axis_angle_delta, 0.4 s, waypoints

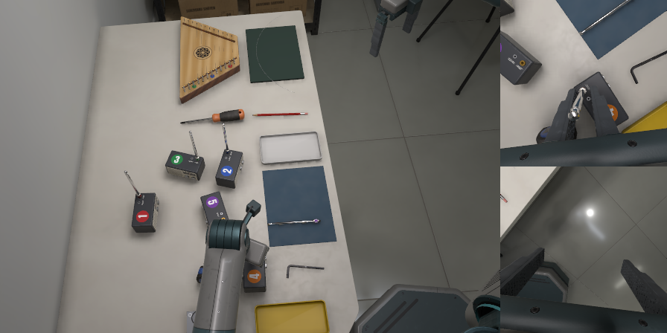R 720 -333 213, 0 0 -100, 0 -100 0, 128. L 544 354 73, 11 -21 -97, -89 -45 0, 23. Camera 228 550 1126, 41 -30 -86, -64 -77 -4

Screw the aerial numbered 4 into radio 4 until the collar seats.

right position: 0.0 0.0 0.0; rotation: 0.45 -0.88 -0.15 0.1
left position: 0.0 0.0 0.0; rotation: 0.27 0.22 0.94 0.6; gripper: 0.0
